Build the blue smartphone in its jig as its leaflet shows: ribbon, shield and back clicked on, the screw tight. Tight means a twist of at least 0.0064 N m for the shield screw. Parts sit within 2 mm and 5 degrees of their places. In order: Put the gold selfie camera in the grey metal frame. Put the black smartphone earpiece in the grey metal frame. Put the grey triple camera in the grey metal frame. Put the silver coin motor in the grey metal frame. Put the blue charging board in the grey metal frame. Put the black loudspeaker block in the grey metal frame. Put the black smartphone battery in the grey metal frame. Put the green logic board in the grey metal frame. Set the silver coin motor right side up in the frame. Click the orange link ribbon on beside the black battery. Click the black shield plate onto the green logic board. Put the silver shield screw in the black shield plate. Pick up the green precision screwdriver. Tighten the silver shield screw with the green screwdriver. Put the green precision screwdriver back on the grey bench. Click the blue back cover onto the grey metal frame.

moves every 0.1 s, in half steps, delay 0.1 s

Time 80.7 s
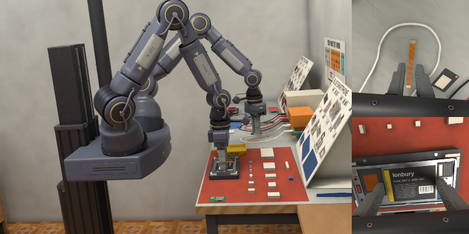C512 R531618585501600500484500401083e499489577 L575617673500600500472500596016e524500688

R494464484500500500460
R492460466502500500460
R488472430502502500460
R482488396500502500464
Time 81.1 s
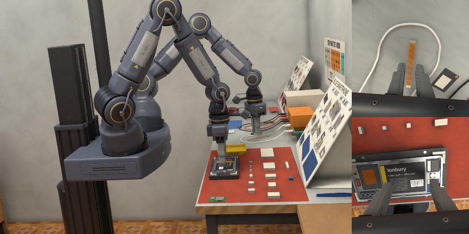C512 R530611578501600500483500401046e492484570 L575617673500600500472500596016e524500688

R478498376
R476498374
R476498370500502500500
R476500372
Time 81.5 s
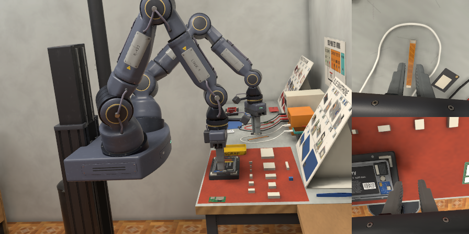C512 R526611555501600500483500401024e489483558 L575617673500600500472500596016e524500688

R478502378498502500500
R480506388498502500500
R484522424
R492536460
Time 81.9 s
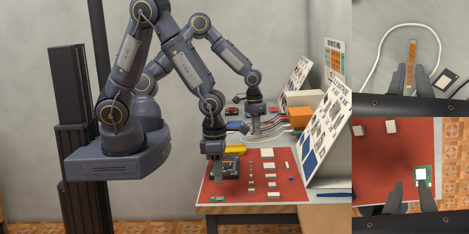C512 R521613530500600500481500402024e485486541 L575617673500600500472500596016e524500688

R496528488
hold
hold
hold
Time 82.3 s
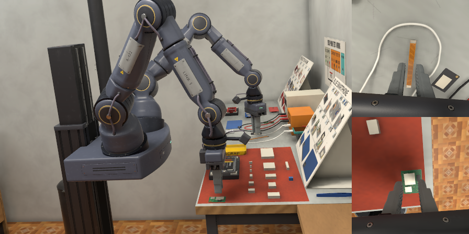C512 R521617528500600500481500402024e487488540 L575617673500600500472500596016e524500688

hold
hold
R500498502
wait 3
R500510500
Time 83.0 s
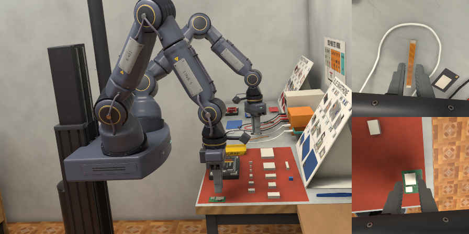C512 R521617529500600500481500402024e487488540 L575617673500600500472500596016e524500688

R500522500
R500526500
R498522500
R498518502
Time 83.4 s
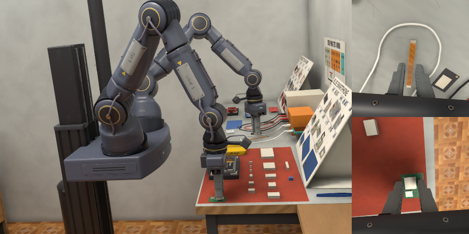C512 R521621529500600500481500402024e491491539 L575617673500600500472500596016e524500688

R498512502
R498506500
hold
R498500500500500500497
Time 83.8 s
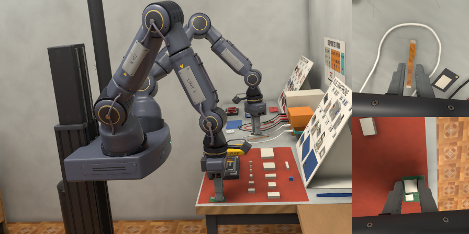C512 R521623529500600500481500402024e492492538 L575617673500600500472500596016e524500688

hold
hold
hold
R500500500500500500497
hold
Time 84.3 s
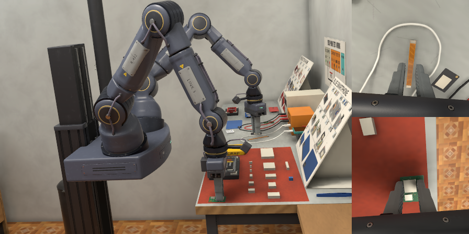C512 R521623529500600500481500402020e493492539 L575617673500600500472500596016e524500688

R498498500
R498492500
R498482500
R498472500
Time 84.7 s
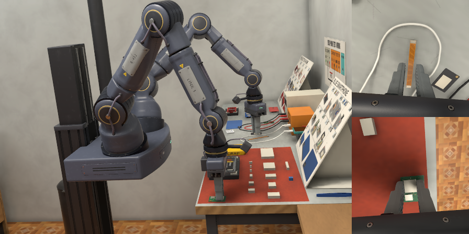C512 R521622529500600500481500402019e491491539 L575617673500600500472500596016e524500688

R498470502
R500480500
hold
R498498500
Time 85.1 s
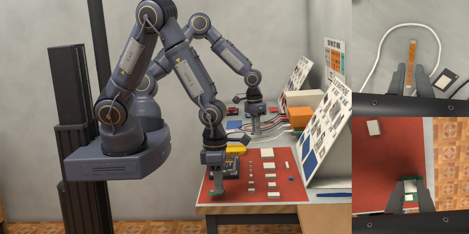C512 R521618529500600500481500402020e488489540 L575617673500600500472500596016e524500688

hold
R498494502
R500476504
R502456514
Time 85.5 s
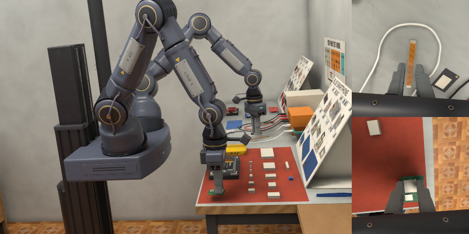C512 R521616529500600500481500402020e487487540 L575617673500600500472500596016e524500688

R510458550
R518474588500498500500
R524490612
R526498616
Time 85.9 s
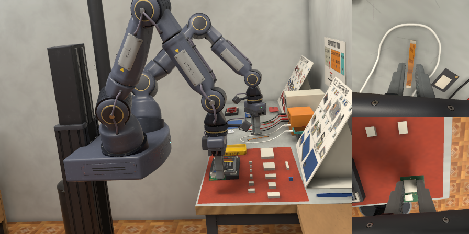C512 R524610541500600500482500402020e485484546 L575617673500600500472500596016e524500688

R526500618
R526498622502498500500
R526498620
R524498618e522508580
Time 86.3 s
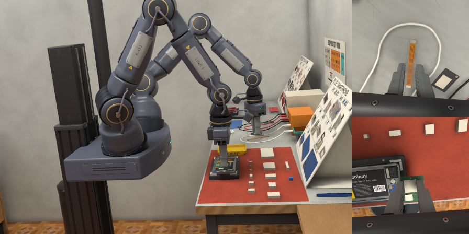C512 R530610566500600500483500402020e490483560 L575617673500600500472500596016e524500687

R524500618e518510582
R526500618500498498500e516514578
R524508610
R518516592
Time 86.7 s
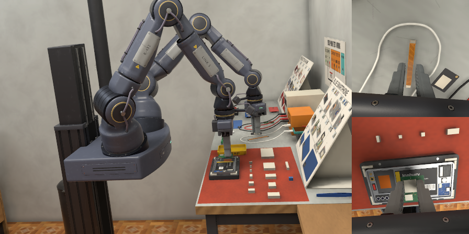C512 R537611593500600499484499401020e495486581 L575617673500600500472500596016e524500688

R510528554
R504534522
R500524502
R498508498
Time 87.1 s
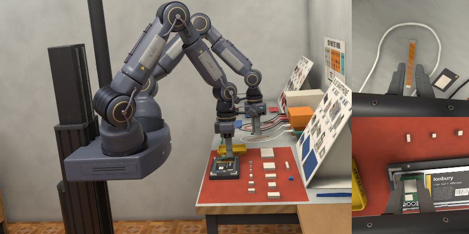C512 R538617601500600500484500401020e499491587 L575617673500600500472500596016e524500688

hold
hold
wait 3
R498498496
hold
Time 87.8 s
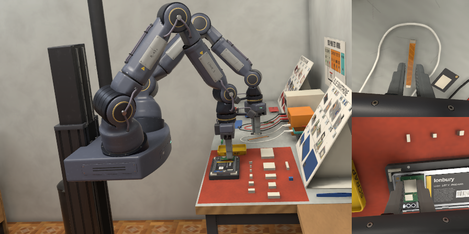C512 R538617600501600500484500401020e499491586 L575617673500600500472500596016e524500688

hold
hold
R498504500
R498508498
R498510498
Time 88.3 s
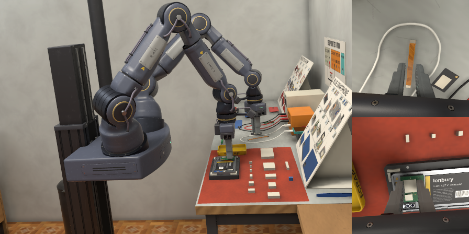C512 R538617600501600500484500401020e500491587 L575617673500600500472500596016e524500688

R498506498
R498504500
hold
hold
R498500500
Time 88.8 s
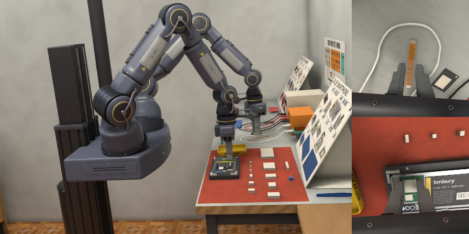C512 R538618600501600500484500401020e500492587 L575617673500600500472500596016e524500688

R498498500
R498500500
R498502500
hold
hold
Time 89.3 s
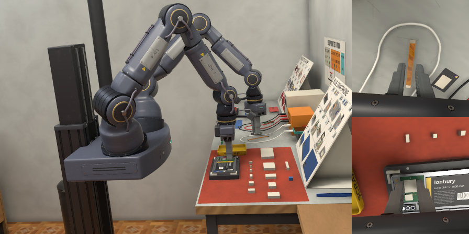C512 R538618600501600500484500401020e501492587 L575617673500600500472500596016e524500688

hold
hold
hold
hold
R498488498
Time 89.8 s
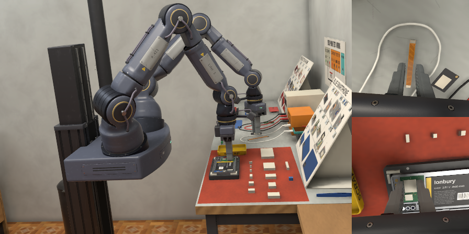C512 R538618600501600500484500401019e501492587 L575617673500600500472500596016e524500688

R498478498500496500531
R496478488500484500500
R496482478500470500500
R494490464500450500500
